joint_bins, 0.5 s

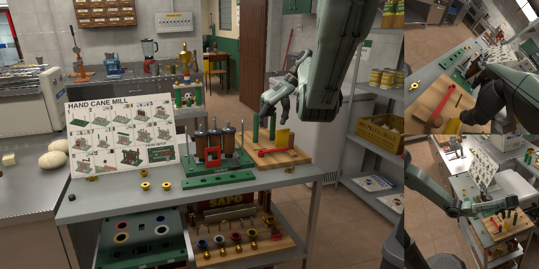R joints 56 30 77 40 -114 -105, 472 -370 127, 12 -5 -99, 48 88 1, 45, tips 19 12 148, 19 100 150, 8 52 89, -13 48 79. Torso joints 834. Camera -122 492 515, 71 -59 -39, -66 -75 -5

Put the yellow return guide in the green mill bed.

139 165 53 113 140 102 100 128 128 128 128 128 128 128 128 128 128 128 128 128
